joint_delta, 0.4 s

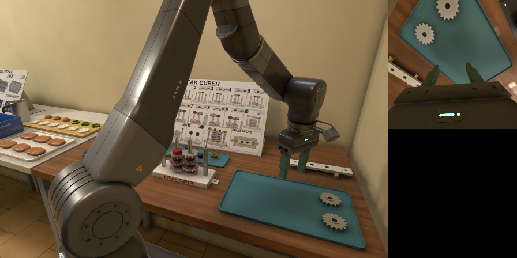R joints 28 41 83 0 56 -81, 482 -298 86, 0 1 -100, -80 60 1, 66. Torso joints 414. Base. Camera -153 -271 443, 85 37 -37, 40 -92 -1

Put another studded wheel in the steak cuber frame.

R573588386497527603500 B500500500
